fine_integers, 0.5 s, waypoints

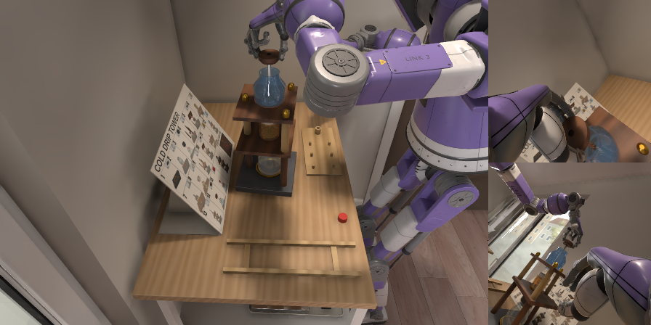R 236 -284 271, 57 53 -62, 45 43 78, 25, tips 15 27 125, 24 67 126, 7 66 125, -10 40 66. L 438 -59 438, 0 2 -100, -93 38 1, 50, tips 16 -11 124, 24 -78 125, 6 -76 125, -10 -42 59. Base. Camera 425 774 827, 8 -73 -68, -100 -6 -5
23581,-28421,27081,10169,23424,11251,2463,1485,2684,12464,2368,6667,12586,670,6627,12523,-1001,4032,6559,43757,-5921,43777,-17435,25991,240,5037,1563,-1145,12431,2391,-7778,12514,629,-7586,12530,-1038,-4153,5886,0,0,0

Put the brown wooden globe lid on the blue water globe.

23613,-28418,27091,10215,23422,11246,2427,1493,2740,12461,2367,6671,12584,672,6630,12525,-999,4032,6511,43754,-5922,41269,-17415,25956,296,3586,1524,-1770,12362,2358,-7426,12477,622,-7314,12460,-1034,-4128,5951,-37,-2,2
